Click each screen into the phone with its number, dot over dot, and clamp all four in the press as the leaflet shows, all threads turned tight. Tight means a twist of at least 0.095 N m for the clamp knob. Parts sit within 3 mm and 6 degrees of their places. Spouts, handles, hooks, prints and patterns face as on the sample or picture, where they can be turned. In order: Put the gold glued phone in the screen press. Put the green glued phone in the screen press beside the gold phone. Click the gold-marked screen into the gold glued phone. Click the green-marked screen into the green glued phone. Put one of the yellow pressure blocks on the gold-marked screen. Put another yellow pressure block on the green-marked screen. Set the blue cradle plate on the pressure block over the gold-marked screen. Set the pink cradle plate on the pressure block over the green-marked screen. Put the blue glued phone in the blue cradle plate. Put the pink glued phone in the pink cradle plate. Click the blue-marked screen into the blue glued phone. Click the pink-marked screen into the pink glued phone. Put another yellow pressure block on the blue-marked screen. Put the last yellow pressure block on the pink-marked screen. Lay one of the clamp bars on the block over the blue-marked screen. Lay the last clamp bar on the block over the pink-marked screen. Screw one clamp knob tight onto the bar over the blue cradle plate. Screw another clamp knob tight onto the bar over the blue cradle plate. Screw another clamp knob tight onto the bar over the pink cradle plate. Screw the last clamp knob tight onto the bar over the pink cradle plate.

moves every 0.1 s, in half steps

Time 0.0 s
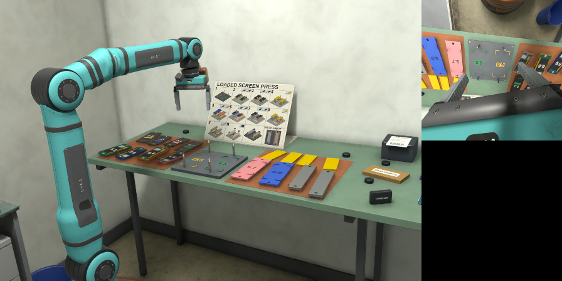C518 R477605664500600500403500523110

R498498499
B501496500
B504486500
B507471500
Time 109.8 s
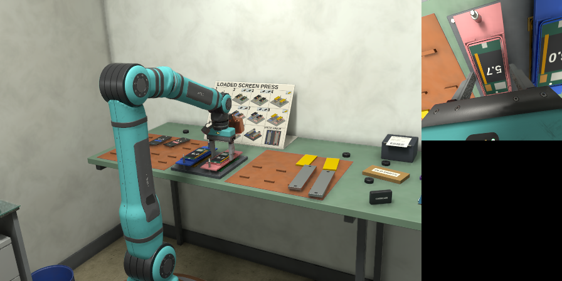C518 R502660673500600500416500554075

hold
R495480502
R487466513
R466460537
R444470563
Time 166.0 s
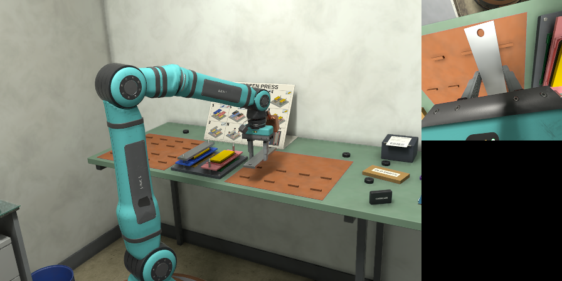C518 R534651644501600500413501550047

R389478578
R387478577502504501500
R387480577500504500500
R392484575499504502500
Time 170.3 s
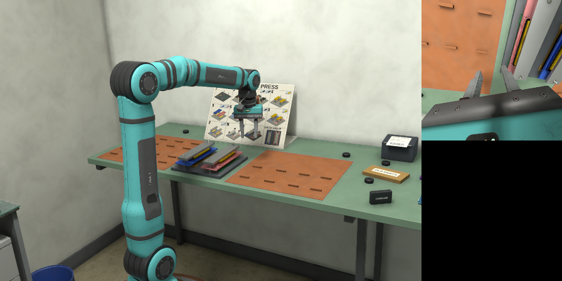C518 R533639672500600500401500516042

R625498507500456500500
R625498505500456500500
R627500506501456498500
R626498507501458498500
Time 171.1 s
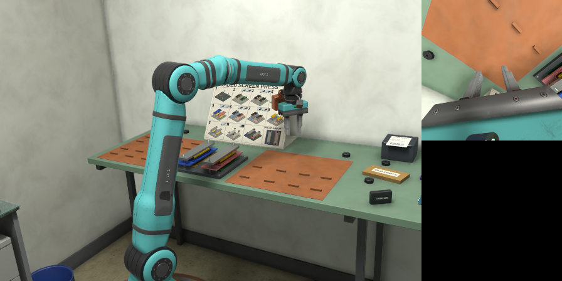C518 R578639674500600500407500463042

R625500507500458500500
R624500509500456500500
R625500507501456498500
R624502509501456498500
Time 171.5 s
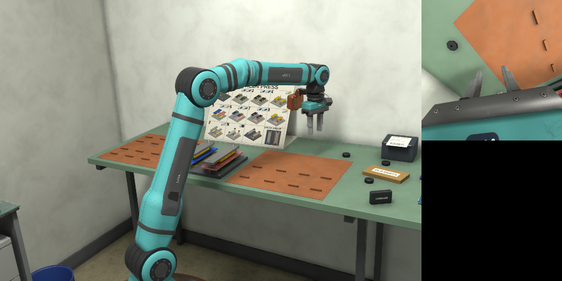C518 R600639676499600500420499439042

R625508507501458498500
R622518508501458498500
R618532507500460500500
R602550505500464500500
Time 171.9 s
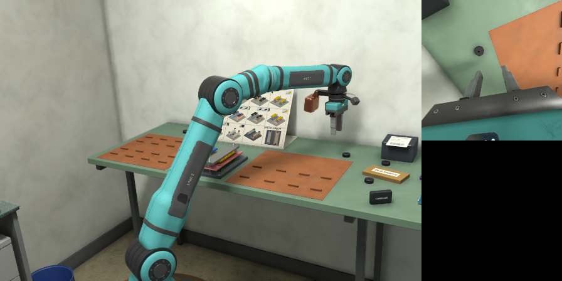C518 R622643678499600500439500421042

R581566504501472498500
R548564502499482497500
R522550499
R503528499
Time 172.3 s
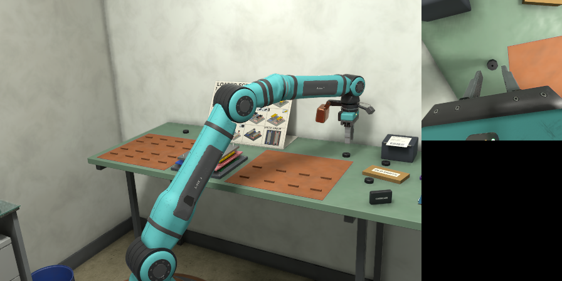C518 R634654678500600500450500413042

hold
hold
hold
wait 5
R493510502502496501500
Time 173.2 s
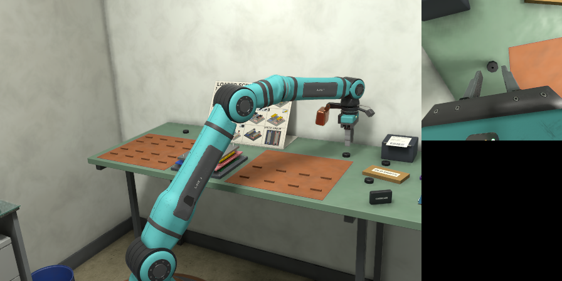C518 R633656678500600500450500413042

R489524502502494501500
R485536506500492500500
R488538504500492500500
R490536503
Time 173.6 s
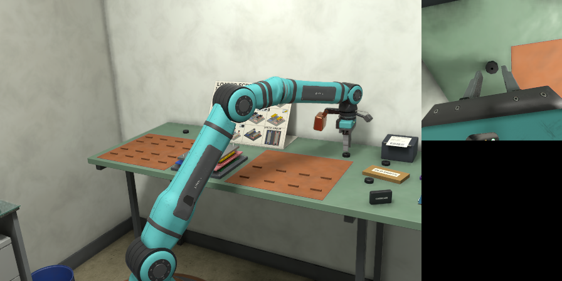C518 R632662680500600500454500411042

R494532500
R496528499
R498524499
R498516499
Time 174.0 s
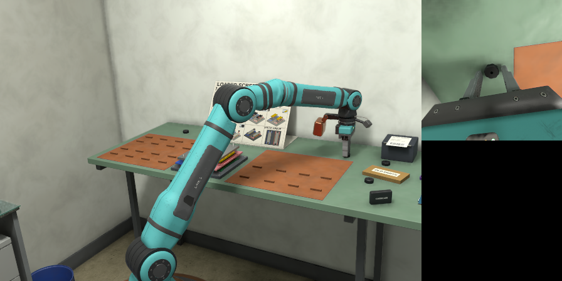C518 R631668680500600500455500411042

hold
hold
hold
R499496497500500500483
hold
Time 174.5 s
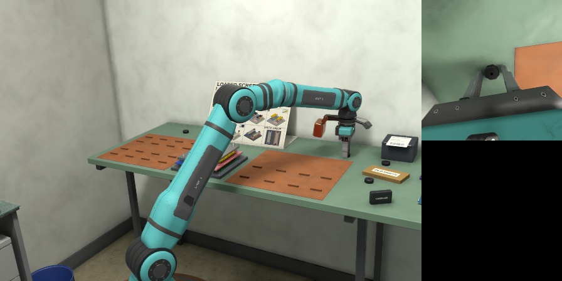C518 R631668680500600500455500411036

hold
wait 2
R498496499501500498495
hold
hold
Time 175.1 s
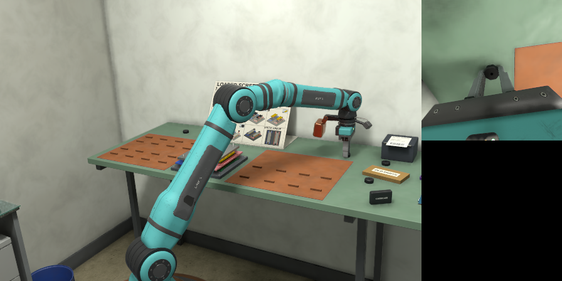C518 R631668680500600500455500411029

hold
R496478499
R496456499
R490422499500498500500
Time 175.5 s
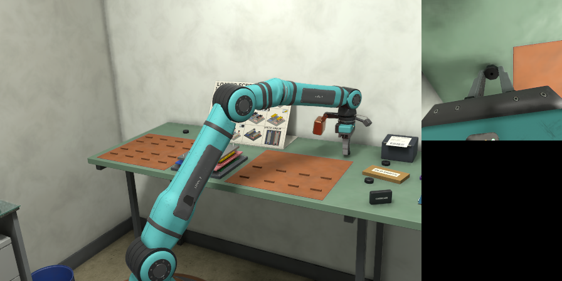C518 R631664680500600500455500411029

R480400497500494500500
R457388496500488500500
R432390494500482500500
R407408494500476500500
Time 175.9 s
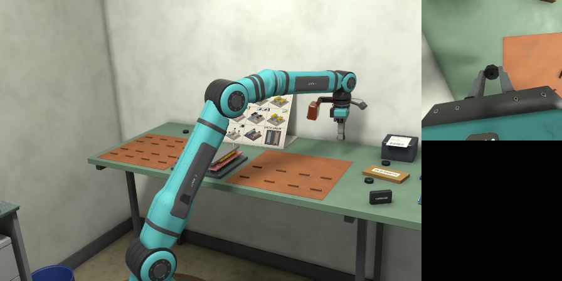C518 R623646679500600500462500408029

R390426494500470500500
R375452493500466500500
R370468491499464502500
R366482490499464502500
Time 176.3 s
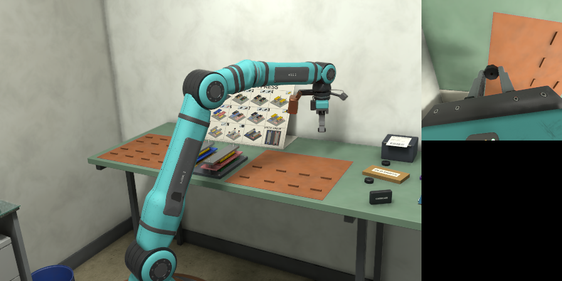C518 R602638678500600500482500402029

R366490490499464502500
R366494490500464500500
R363494491500464500500
R363494491500464500500
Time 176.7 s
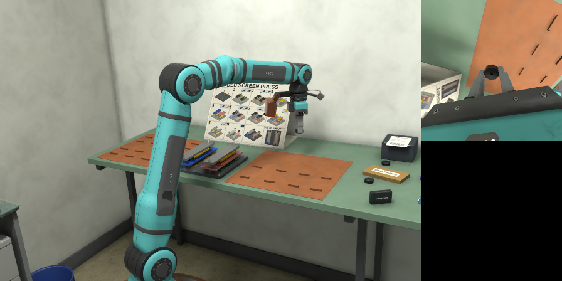C518 R579638676501600500504500400029

R363494491499462502500
R366494490499462502500
R366494490499464502500
R365494492500464500500
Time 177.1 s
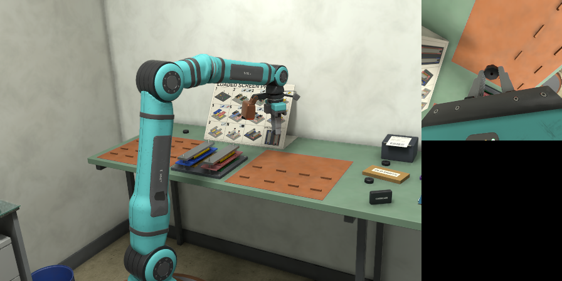C518 R555637675500600500526500404029

R363494491500464500500
R365494492502462501500
R366494490501462503500
R366494490499462502500
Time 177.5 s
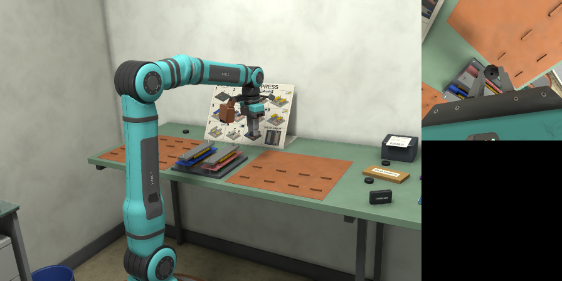C518 R532637674501600500548500412029

R363496491499464502500
R363496491499464502500
R365496492499464502500
R365494492500464500500
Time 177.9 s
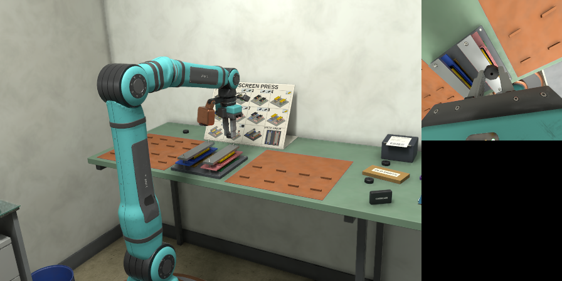C518 R508636672500600500566499425029

R365494492502462501500
R365496492502462501500
R366500490501462503500
R368508491499464502500
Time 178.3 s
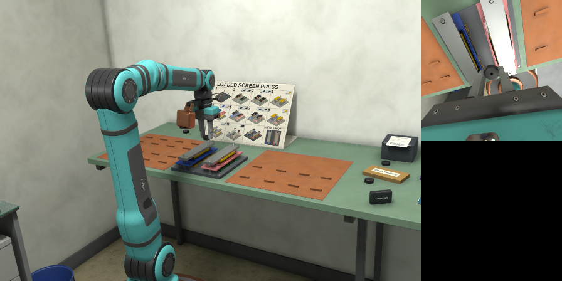C518 R485636671501600500581500442029

R370518491499464502500
R382534493499468502500
R398548495499472502500
R434554496499482502500
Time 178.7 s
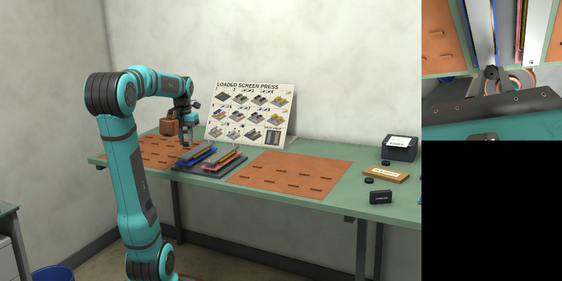C518 R465643669501600500591499458029

R465550497
R490530499
hold
R500500500502500501500
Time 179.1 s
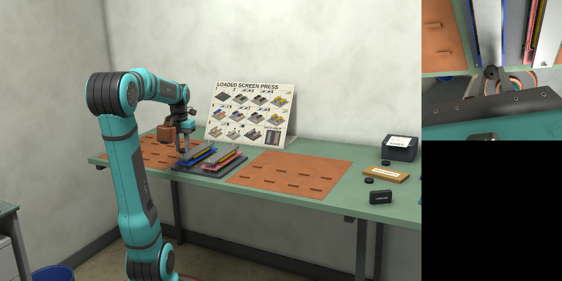C518 R462648669500600500592500460029

hold
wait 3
R501500498
hold
hold
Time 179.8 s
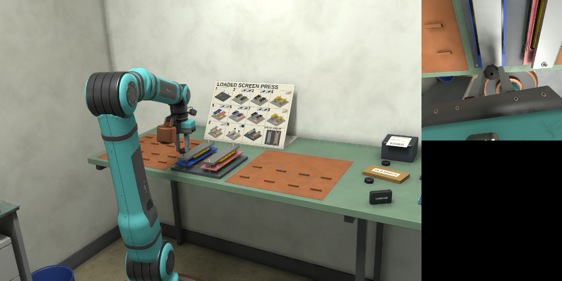C518 R462649670500600500592500460029

hold
R501504498
R501510498
R501514498
R499512497
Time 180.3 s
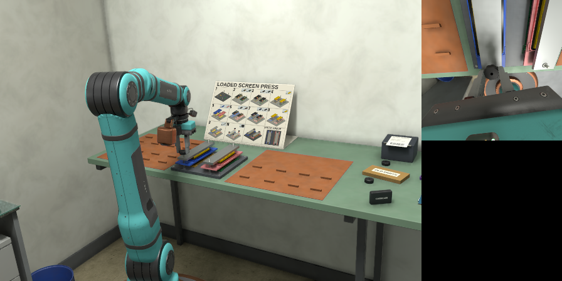C518 R462650669500600500592500460029

R499512497
R499510497
R500506500
hold
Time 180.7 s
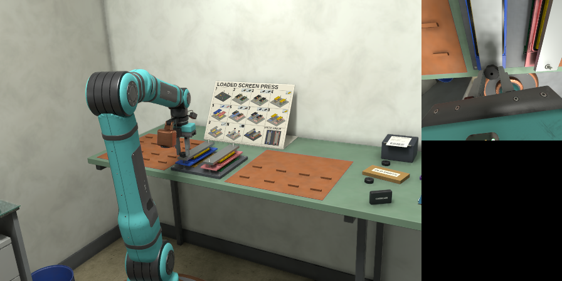C518 R462652669500600500592500460029

hold
R500502500500512500500
R501502498500530500500
R501500498500568500500
R501500498500604500500
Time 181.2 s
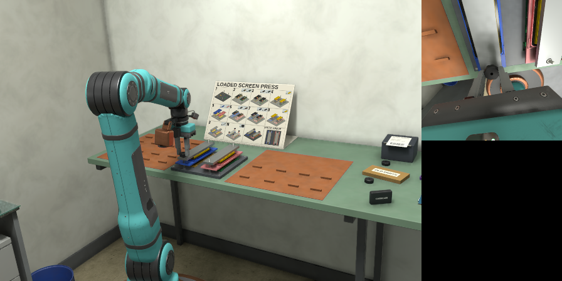C518 R462652669500600500584500446029

R501500498500628500500
R501500498500636500500
R501500498500638500500
R501500498500638500500
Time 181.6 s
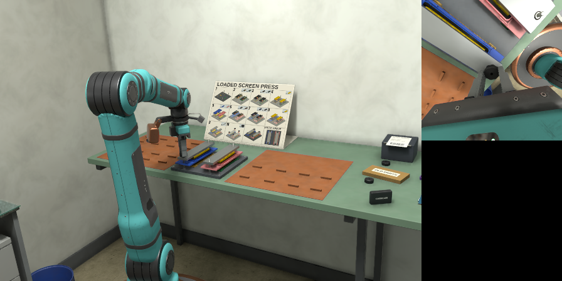C518 R462652669500600500520500402029

R501500498500638500500
R501500498500638500500
R501500498500638500500
R501500498500638500500
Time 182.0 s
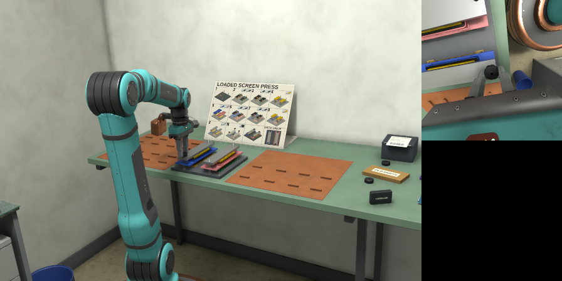C518 R462652670500600500441500419029

R501500498500638500500
R501500498500638500500
R501500498500638500500
R501500498500638500500
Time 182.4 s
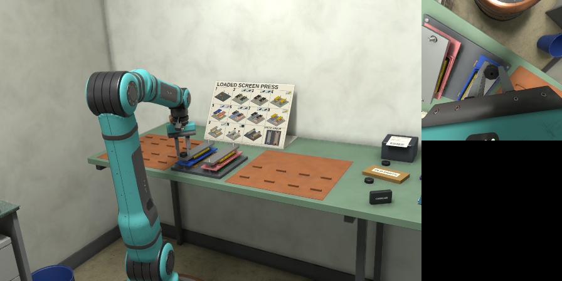C518 R462652670500600500401500490029

R501500498500638500500
R501500498500638500500
R501500498500640500500
R499500497500640500500
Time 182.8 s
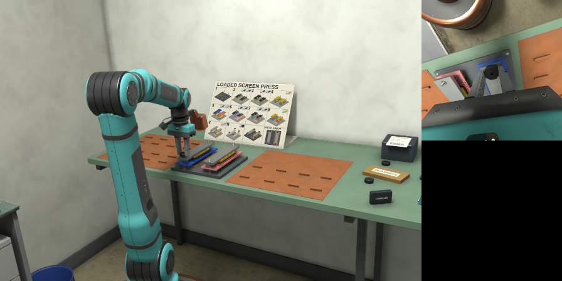C518 R462652670500600500426500567029

R499500497500638500500
R499500497500638500500
R499500497500638500500
R499500497500638500500
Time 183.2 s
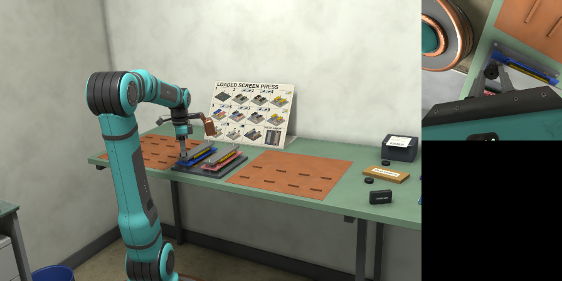C518 R462652669500600500501500600029

R499500497500638500500
R499500497500638500500
R501500498500638500500
R500500500500638500500
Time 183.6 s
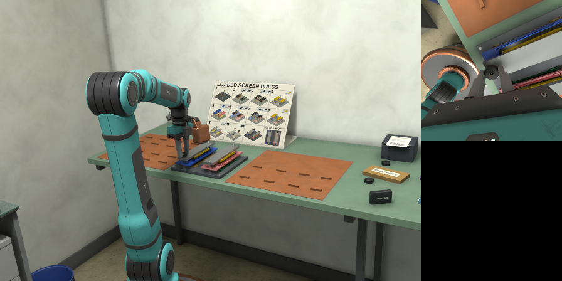C518 R462652669500600500575500567029

R500500500500638500500
R500500500500630500500
R500500500500592500500
hold
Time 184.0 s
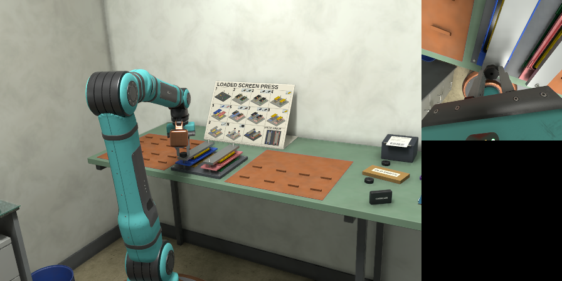C518 R462652669500600500600500497029

R500500500500514500500
hold
hold
R500500500500488500510
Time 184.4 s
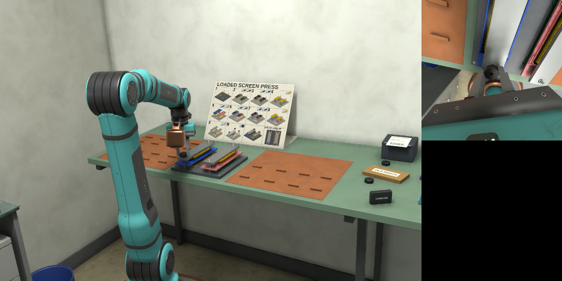C518 R462652669500600500600500491029

R500500500500470500500
R501498498500432500500
R499496497500396500500
R499496497500372500500
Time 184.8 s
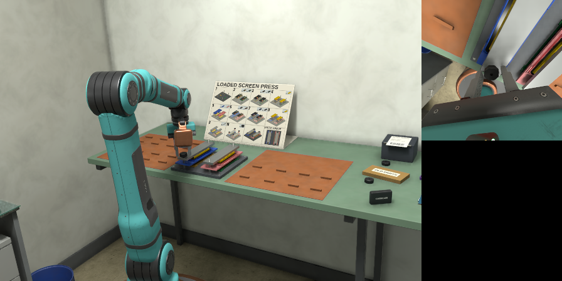C518 R462653669500600500597500525039

R499498497500364500500
R501498498500364500500
R501498498502364501500
R500498500502364501500
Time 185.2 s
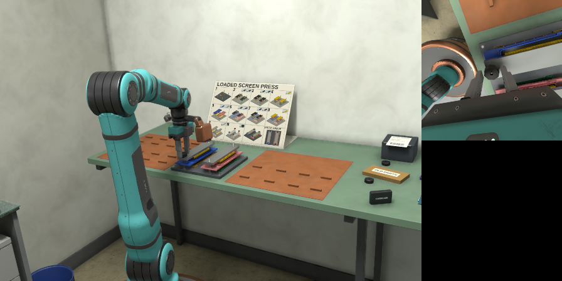C518 R462653669500600500547501588039

R499498497502362501500
R499498497501362498500
R499498497501364498500
R501498498500364500500
